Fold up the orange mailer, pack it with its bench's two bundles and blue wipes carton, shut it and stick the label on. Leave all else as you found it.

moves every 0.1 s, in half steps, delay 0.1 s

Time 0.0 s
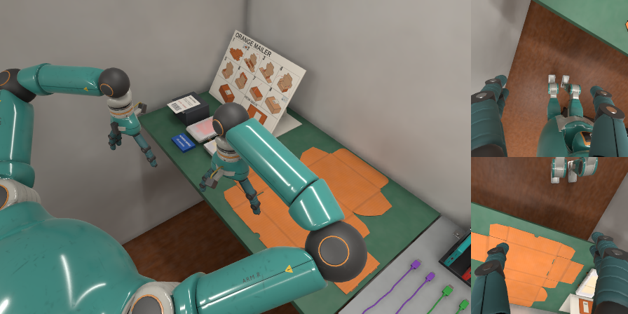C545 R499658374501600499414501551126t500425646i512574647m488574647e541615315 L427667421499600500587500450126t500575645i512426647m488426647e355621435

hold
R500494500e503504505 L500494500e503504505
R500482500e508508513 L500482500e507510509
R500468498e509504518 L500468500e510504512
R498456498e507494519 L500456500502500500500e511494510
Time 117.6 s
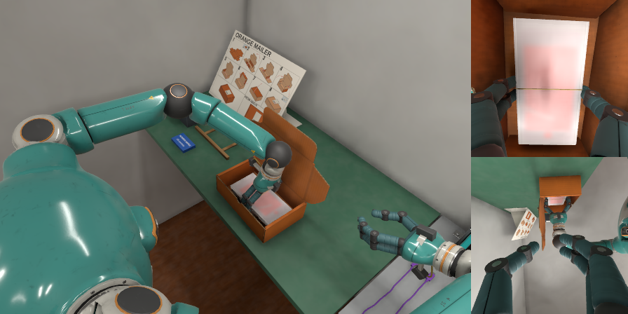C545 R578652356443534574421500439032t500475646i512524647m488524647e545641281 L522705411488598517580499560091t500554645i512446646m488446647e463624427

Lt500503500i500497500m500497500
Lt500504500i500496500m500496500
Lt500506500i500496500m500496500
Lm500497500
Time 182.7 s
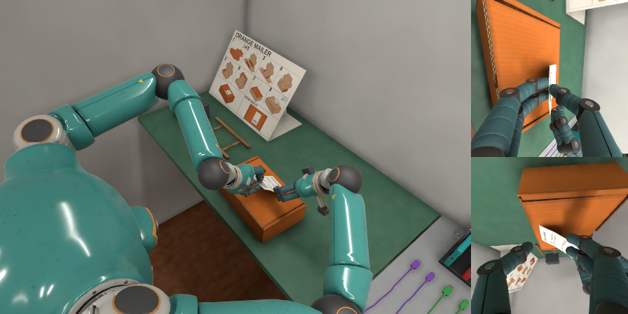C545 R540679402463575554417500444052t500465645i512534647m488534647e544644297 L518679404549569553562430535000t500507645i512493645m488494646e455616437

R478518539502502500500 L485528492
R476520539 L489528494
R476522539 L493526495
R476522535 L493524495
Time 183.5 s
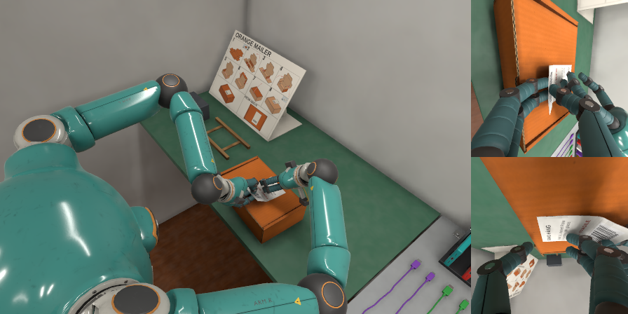C545 R532687415463575555416500445052t500465645i512534647m488534647e541649309 L514688402549569553562429535000t500507645i512493646m488495646e457623436

R500526502 Lt500492496m500508496
R498532502
Ri500498501
R500530500
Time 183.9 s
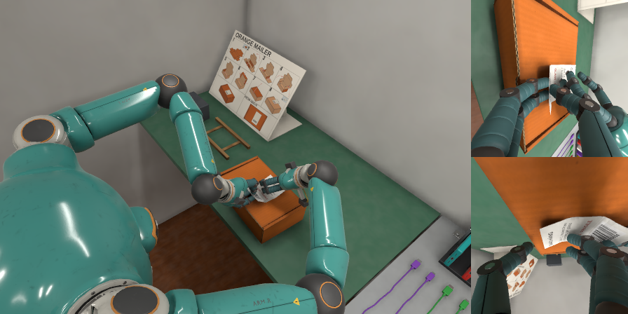C545 R532688415462574556416499445052t500465645i512535645m488534647e540650309 L514688402549569553562429535000t500507645i512493645m488494647e457623436

R500530500
Ri500499503
L502502502
Ri500499504
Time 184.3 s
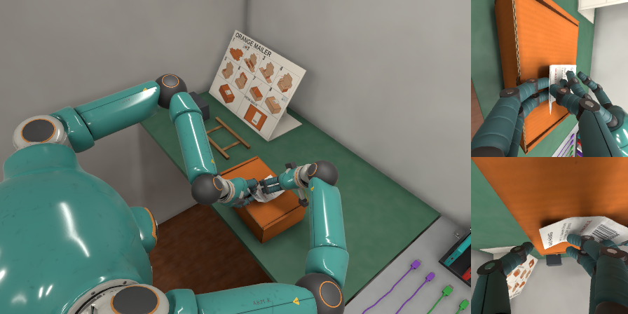C545 R532688415462574555416498445052t500465645i512535645m488534647e540650310 L514688402549569553562430535000t500507645i512493645m488495646e457623436

hold
Ri500499504
Lt500493497i500506497m500506497
Lt500497499i500502499m500503499
Lt500501500i500499500m500499500
Lt500502500i500498500m500498500
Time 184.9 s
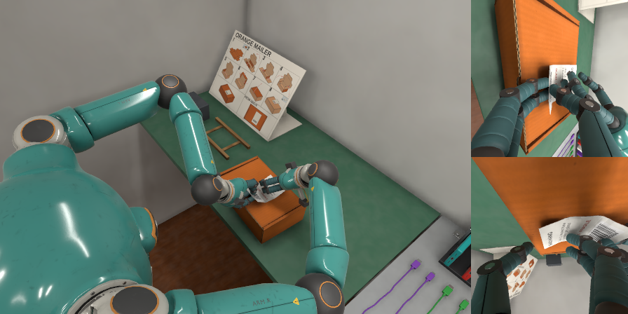C545 R532687415462574555417498445052t500465645i512534646m488534647e540650310 L514689402549569553562429535000t500507645i512493645m488495646e457623436

Lt500503500i500497500m500497500
Ri500500503 Lt500504500i500496500m500496500
Lt500505500i500495500m500492500
Li500496501m500492500
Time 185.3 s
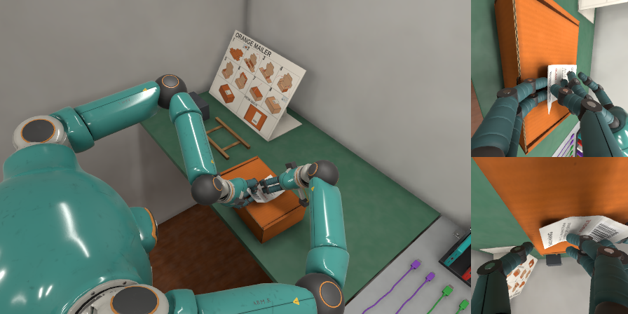C545 R532687415461574555417498445052t500465645i512534646m488534647e540649310 L514688402549569553562429535003t500510645i512489646m488492647e457623436

Lt500503501i500497501m500492500
Li500498500
L500500500t500504500i500497500m500492500
L496494497t500503500m500491500
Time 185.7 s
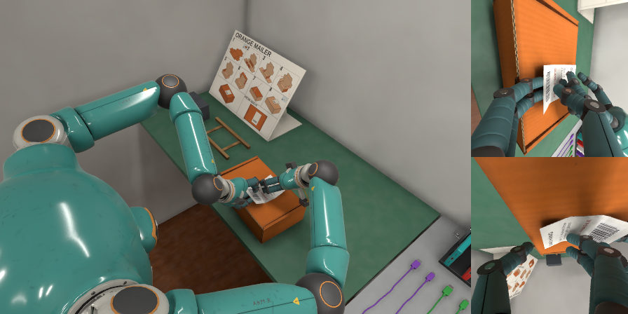C545 R532687415462574555417498445052t500465645i512534647m488534647e540649310 L514688402549569553561429535012t500515646i512485647m488487646e457623436

L493486495t500503500i500498500m500491501
L491482494t500503500i500497500m500491500
L489482494t500503500i500497499
Ri500496502 L489482492t500504500i500496498m500499500
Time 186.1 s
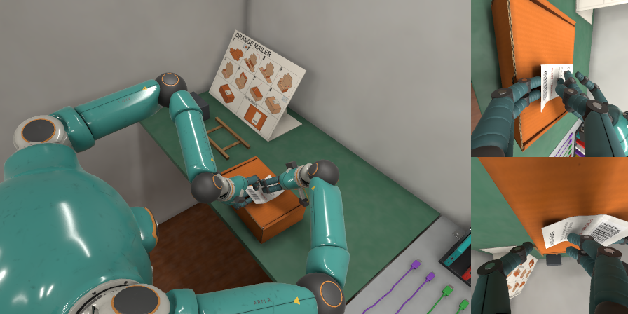C545 R532687415461574555417497445053t500465645i512537647m488534647e540649310 L514686402549569553561429535022t500518646i512480648m488478646e457622436

L489480490t500504500i500497498
Ri500492501 L487478490t500504500i500498497
Ri500490500 L484474487t500503500i500498498m500500499
Ri500489500 L484472487t500503500i500497498m500500498
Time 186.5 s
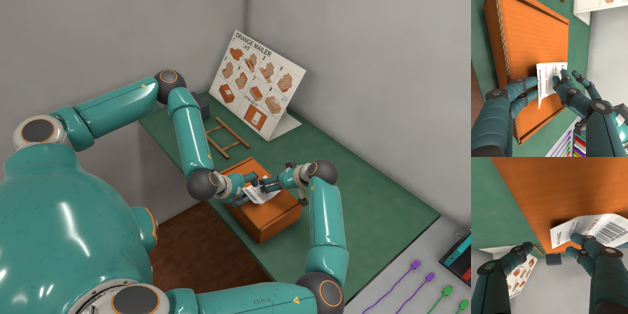C545 R532687416461573555417497445055t500465645i512541648m488534647e540650310 L512682401549569553561429535032t500523646i512474647m488475648e456620436

Ri500487499 L485474490i500499500m500500499
Ri500487499 L493488493i500502501
Ri500485499 L495492493m500501498
Ri500484499 Lm500501499
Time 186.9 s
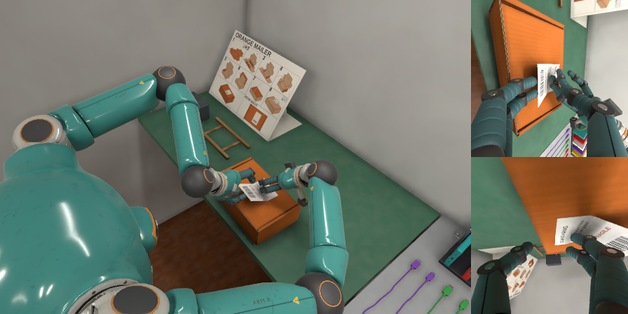C545 R531688416461574555417497445055t500465645i512540647m488534647e540650310 L509678399549569553561429535035t500526646i512473646m488474647e456617436

hold
Ri500485499
Ri500484499
Ri500483499 L504504503
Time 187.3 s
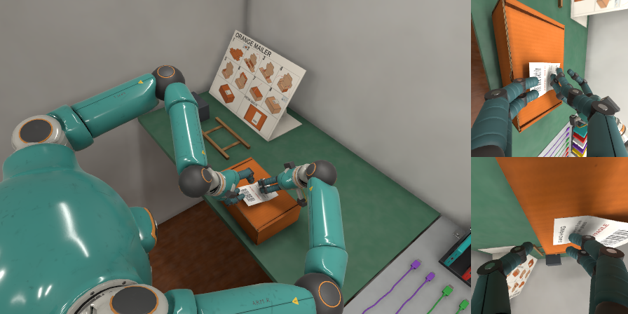C545 R531688415461574555417497445054t500465645i512538647m488534647e540650310 L509677398549569553561429535034t500526646i512475646m488475646e456617436

L505506505
Ri500482499
hold
Ri500481499 L504502503
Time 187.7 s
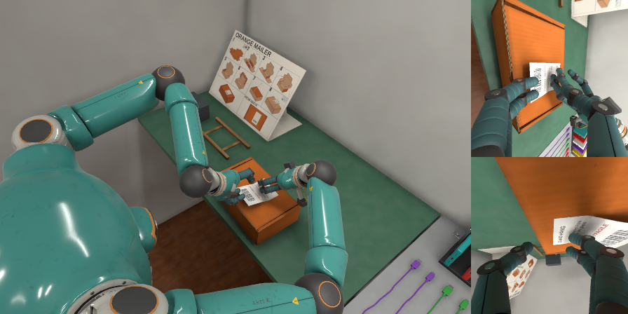C545 R531688415461574555417497445054t500465645i512537646m488534647e540650310 L509678399549569553562429535034t500526646i512475646m488475646e456617436

Ri500480498
R510528500 L501500504
R508514499i500480498 L482480525
R508498499i500486499 L459460550t500501500m500499500
R504484499499500492500i500491499 L452458569492504501500
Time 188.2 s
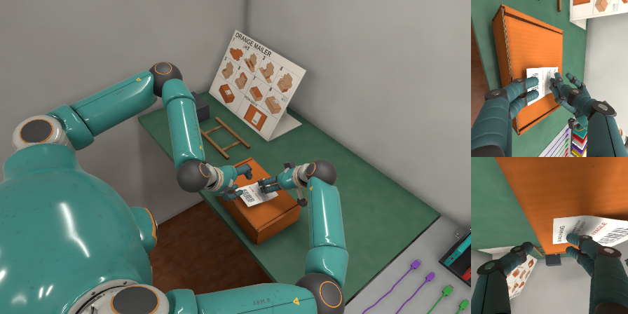C545 R531687415462574555416497445050t500465645i512530646m488534647e540650310 L506674402549569553562429535034t500526646i512475646m488475646e454616438

R494470497495498491500t500502500i500501500m500497500 L453470579484508501500t500501500i500499500
R487476492482498485500i500506501 L458486586476510500500
R482492487469498479500t500503500i500504501m500497500 L465498594469512501500t500501500i500498500m500499500
R480502489464498474500i500501500 L468504596467512503500
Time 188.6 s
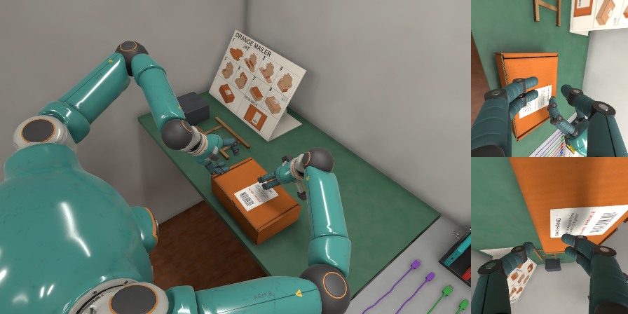C545 R530683413468582547417500445046t500466645i512528646m488532647e542644311 L497669420551576539564435541036t500527646i512474646m488475646e429610456

R482504487464498474500t500507499i500493499m500495499 L468502598467514503500t500501500m500498500
R482504487464498474500t500502500i500499500m500499500 L468502596469514501500t500501500i500499500
R480506485462498474500t500507499i500495499m500493499 L468502596467514501500t500502500i500499500
R480506487461498476500t500501500i500500501m500498500 L468502596467514501500t500501500
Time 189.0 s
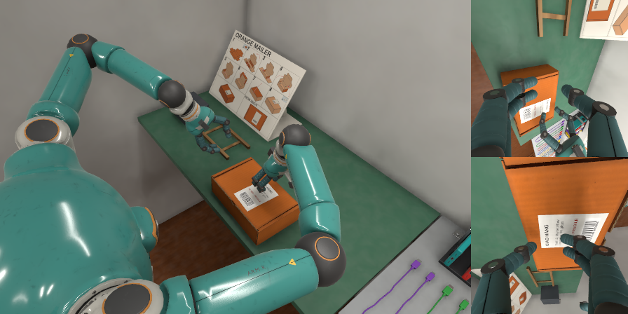C545 R526684410486597521418500443039t500471645i512525646m488529647e539634321 L489670441552584514570448549038t500528646i512473647m488473646e394609463

R482506487463498476500t500505499i500496499m500496499 L471500593469512501500
R489514492476498484500t500512497i500491498m500491498 L482500562480508501500e471496493
R496524497t500501500i500499500m500499500
R500530498498500500500t500497501i500504501m500501501 L502502498500502500500
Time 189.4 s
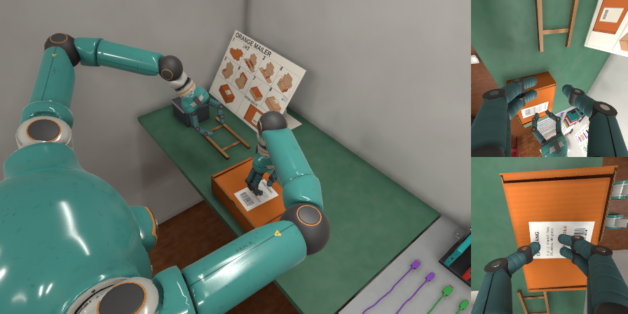C545 R523686407500600500418500442024t500480643i512519645m488522645e534628333 L484669457552585494574458553040t500529646i512472647m488473646e380609461

R500528498t500494502
R496504499
R491486494
R473488481t500498501 L500502500
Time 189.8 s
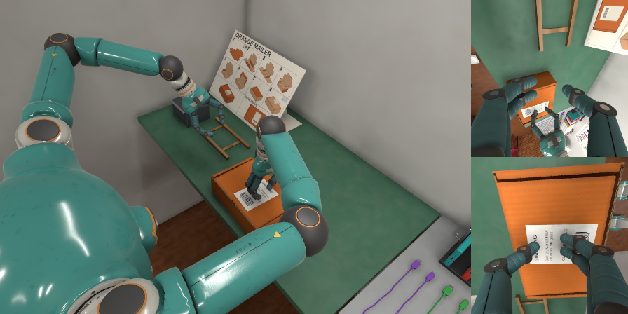C545 R523689407500600500418500442033t500475645i512524646m488524646e533629333 L485670457552585494574458552040t500529646i512472647m488473646e380609461

R456500469
R468516475
R489522490
R498516500
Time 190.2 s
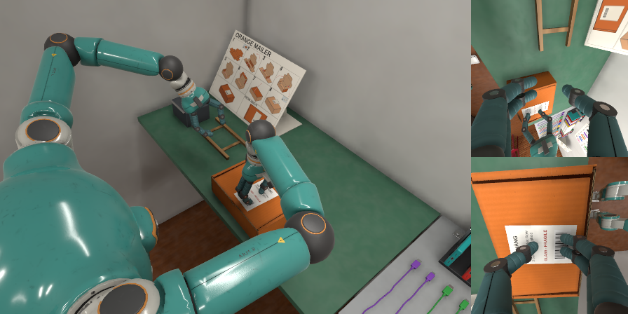C545 R516689402500600500418500442034t500474645i512525646m488524646e535630330 L485670456552585494574458552040t500529646i512472647m488473646e380609461

R498514500
hold
hold
hold
hold
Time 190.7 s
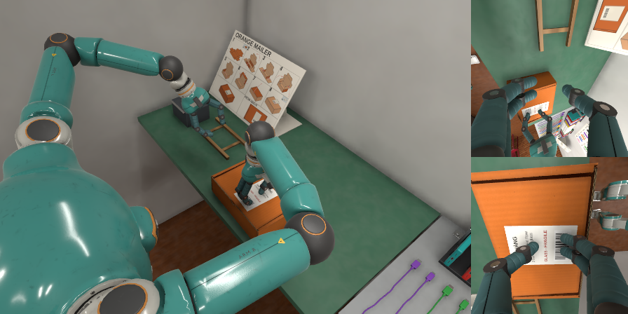C545 R516689402501600501418501443033t500474645i512525646m488524646e535630330 L484670456552585494574458552040t500529646i512472647m488473646e380609461

Rt500499501 L498498500
hold
hold
hold
R501512494503500494500
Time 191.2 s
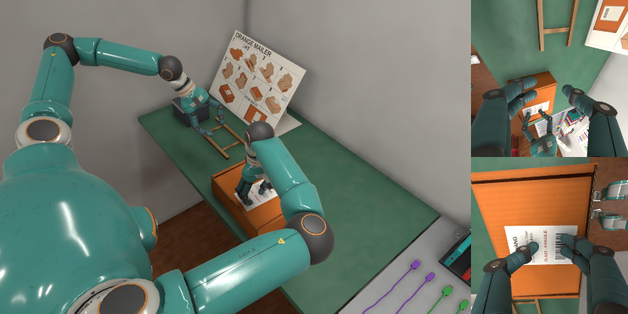C545 R516689402501600501418501443033t500474645i512525646m488524646e535630330 L484670456552585494574458552040t500529646i512472647m488473646e379608461

R502512488510500485500t500498502
R507512485513500482500
R511512484511500482500t500501500m500502501
R510514487506498487500t500501499i500503502m500503502
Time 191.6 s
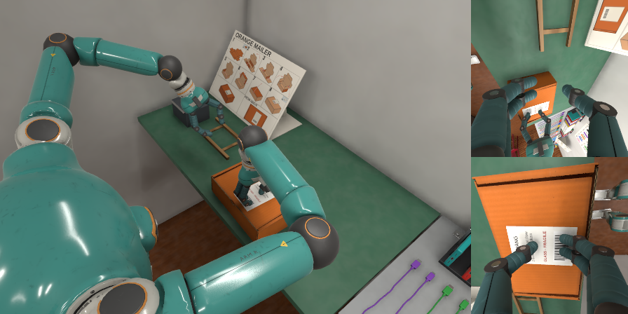C545 R516689401510599508419513443033t500473647i512523645m488523645e537629326 L484670456552585494574458552040t500529646i512472647m488473646e379608461

R507514493m500504502 L502500500
Ri500505502m500505502
Ri500505503m500506503
R507512497i500506503m500507503
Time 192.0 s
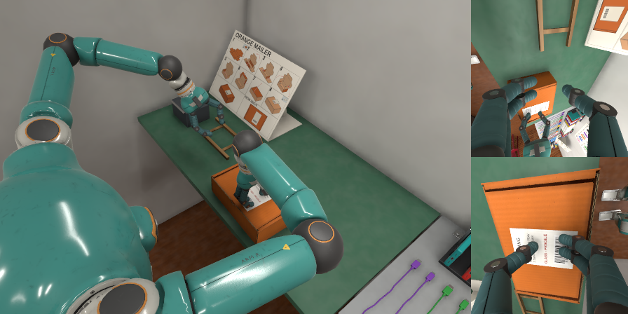C545 R517689400515598511420519443031t500474646i512522645m488522645e538628325 L484669456552585494574458552040t500529646i512472647m488473646e379608461

R507500497i500506503
R507484495i500507503m500508502
R511468492502500502500i500506502
R519458485503500505500t500498500i500503499m500503499
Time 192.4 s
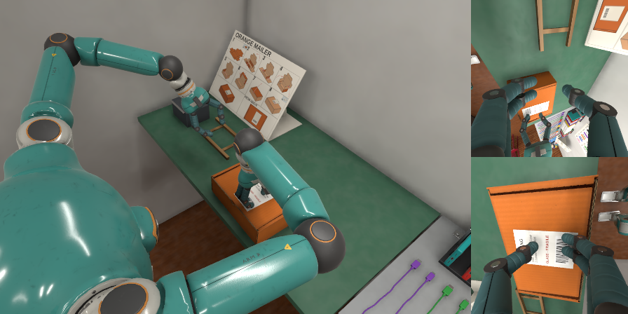C545 R518686399515598511420518443038t500474646i512528648m488528648e538627324 L484669456552585494574458552040t500529646i512472647m488473646e380608461

R538460466506500511500i500499498m500499499
R557464448509498518500t500496500i500500498m500500499
R566468442511498522500i500501499
R566468442510498524500t500496500i500503500m500502500
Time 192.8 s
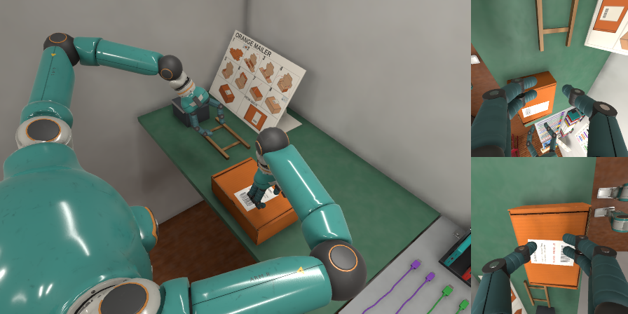C545 R527678391505599516419513444041t500471646i512529647m488529647e543624312 L484669456552585494574458552040t500529646i512472647m488473646e379608461

R566468442511498522500t500497500i500503500m500503500
R566468442511498522500t500496500i500504500m500504500
R566468442511496522500
R562470445509498520500
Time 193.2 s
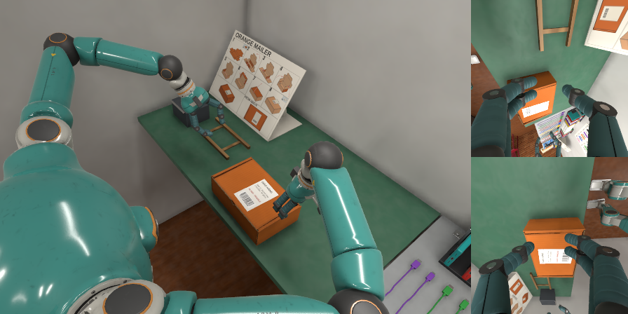C545 R541670378488596525418504443049t500467646i512532647m488532647e546624291 L484669456552585494574458552040t500529646i512472647m488473646e379608461

R536482467504500513500
R512494490t500499500i500501500
hold
hold
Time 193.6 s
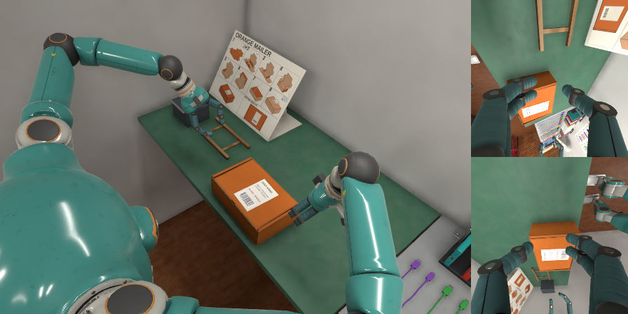C545 R548667372480594528418499443051t500465646i512534647m488533647e546624283 L484669456552585494574458552040t500529646i512472647m488473646e379608461

R500502500
hold
hold
hold
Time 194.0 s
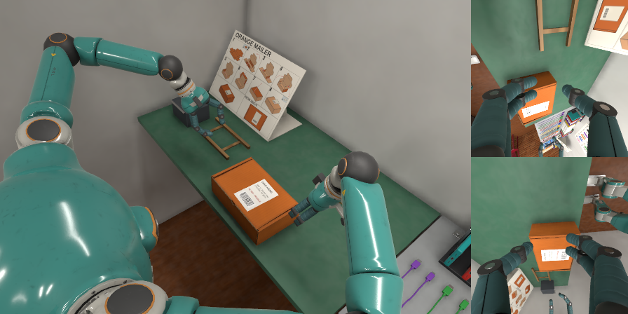C545 R548667372480594527418500443052t500465646i512534647m488533647e546624283 L484669456552585494574458552040t500529646i512472647m488473646e379608461

hold
hold
hold
hold
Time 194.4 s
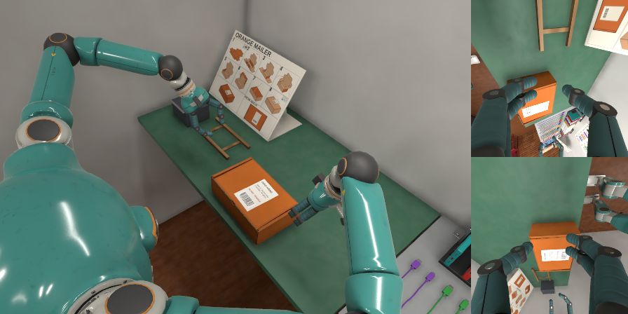C545 R548667372480594527418500443052t500465646i512534647m488533647e546624283 L484669456552585494574458552040t500529646i512472647m488473646e379608461

done
